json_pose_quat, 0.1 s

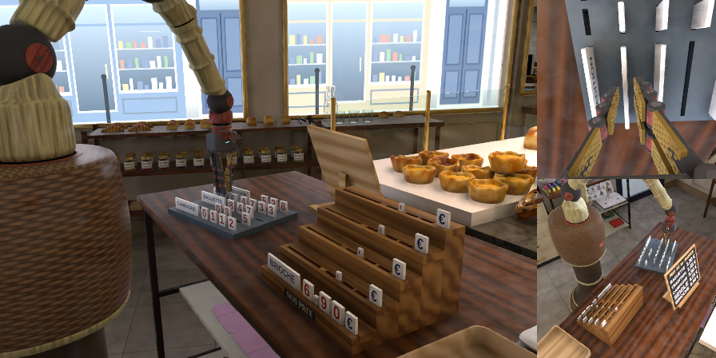R 618 259 68, 1 0 -100, -99 -13 -1, 21. Base. Camera -116 -1021 473, 56 79 -25, 81 -58 -2
{"arm": {"position": [0.618, 0.259, 0.068], "rotation": [0.003, -0.750, 0.661, -0.002], "gripper": 0.021}, "base": [0.000, 0.000, 0.000]}

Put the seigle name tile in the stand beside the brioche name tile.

{"arm": {"position": [0.619, 0.259, 0.053], "rotation": [0.004, -0.750, 0.661, -0.002]}}
